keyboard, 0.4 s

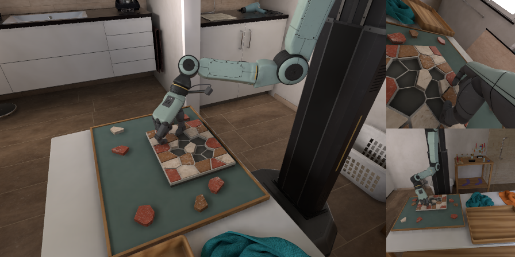R -83 521 685, -1 100 -1, -63 -1 -78, 31, tips 22 22 129, 22 90 131, 8 54 76, -14 52 68. Base. Camera 554, 0 57 82, 100 1 0

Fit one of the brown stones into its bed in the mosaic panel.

> d7 r21 s21 q10 j1 x1 index 0 -1 -1 middle 0 -2 6 ring 0 -2 5
